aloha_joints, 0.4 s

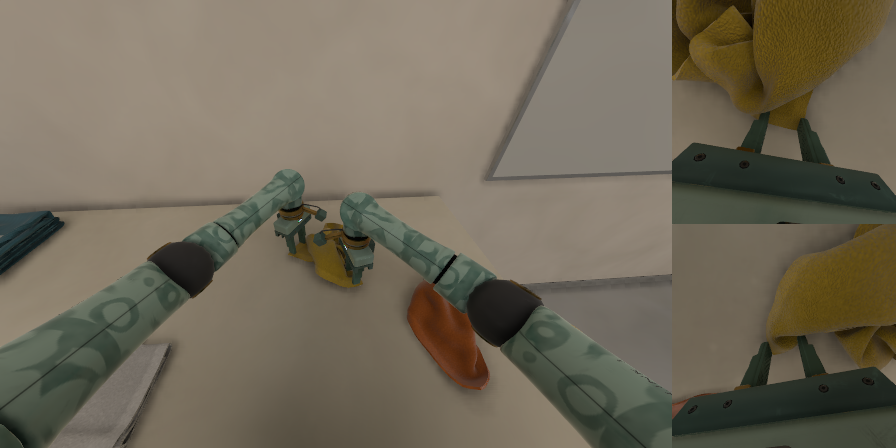R joints 71 -2 -63 61 94 -121 -21, 547 11 851, -1 1 -100, 91 42 0, 37. L joints 72 12 -49 46 86 -115 -50, 638 188 847, 1 -1 -100, -93 36 -1, 40. Torso joints 296. Base. Head 7 40. Camera 168 10 1341, 76 9 -64, 12 -99 0
[1.265, 0.203, -0.849, 0.808, 1.493, -2.007, -0.869, 0.36, 1.238, -0.029, -1.100, 1.063, 1.636, -2.104, -0.359, 0.34, 0.296, 0.000, 0.000, 0.000, 0.122, 0.699]

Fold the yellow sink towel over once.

[1.261, 0.197, -0.851, 0.791, 1.478, -1.985, -0.887, 0.36, 1.230, -0.031, -1.102, 1.051, 1.618, -2.085, -0.377, 0.34, 0.296, 0.000, 0.000, 0.000, 0.125, 0.699]
